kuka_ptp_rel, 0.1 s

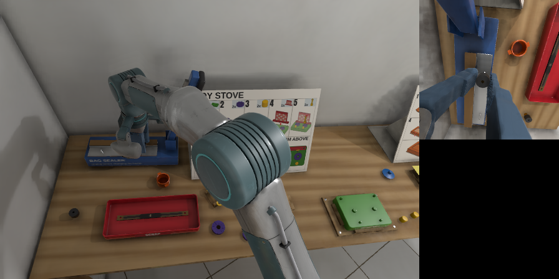R joints 2 40 75 1 65 -46, 682 -15 99, 1 1 -100, -70 72 0, 24. Torso joints 56. Base. Camera 219 172 752, 43 -46 -78, -65 -76 9

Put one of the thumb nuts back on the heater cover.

PTP_REL {A1 -0.01, A2 0.21, A3 0.14, A4 0.00, A5 -0.35, A6 0.01}
GRIP(14.3)
